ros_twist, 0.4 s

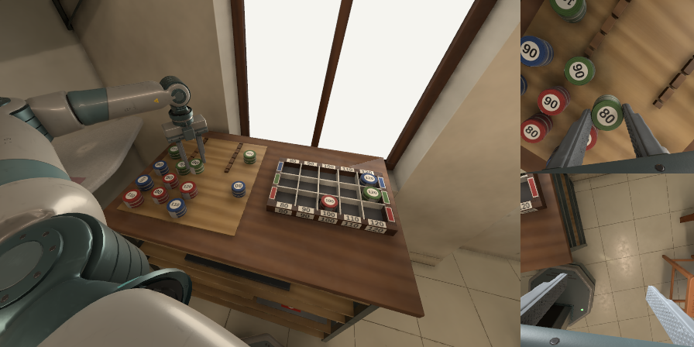R 473 -338 284, 0 0 -100, 0 -100 0, 128. L 453 572 93, 0 0 -100, 92 -40 0, 50. Base. Head 35 43. Camera 122 48 578, 59 41 -69, 57 -82 0

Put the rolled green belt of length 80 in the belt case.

right_twist: {linear: {x: -0.001, y: 0.001, z: 0.001}, angular: {x: 0.00, y: 0.00, z: 0.00}}
right_gripper: {position: 0.128}
left_twist: {linear: {x: 0.057, y: -0.109, z: 0.044}, angular: {x: 0.01, y: -0.02, z: 0.07}}
left_gripper: {position: 0.042}
cmd_vel: {linear: {x: 0.000, y: 0.000}, angular: {z: 0.000}}
head: {pan: 0.00, tilt: 0.00}
